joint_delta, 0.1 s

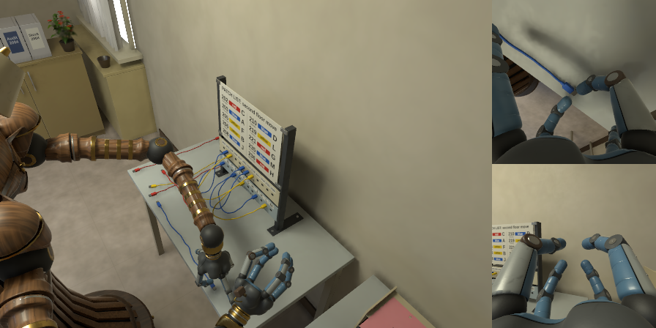R joints 88 88 -117 112 79 49 132, 716 -444 1201, 82 39 42, 57 -51 -64, 50, tips 0 -35 179, 35 0 179, 0 35 179, -35 0 179. L joints -3 79 -102 81 81 -76 -84, 585 -224 816, 0 0 -100, 99 17 0, 20, tips 0 20 163, 146 0 157, 0 -20 163, -144 0 160. Torso joints 322. Base. Camera 374 -921 2049, 33 68 -65, 91 -42 2

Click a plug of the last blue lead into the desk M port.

R500500500500500500500499t500501500i500500500m500500500r500500500 L498492496500492504505499t500499500i500500500m500499501r497500497 B500500500
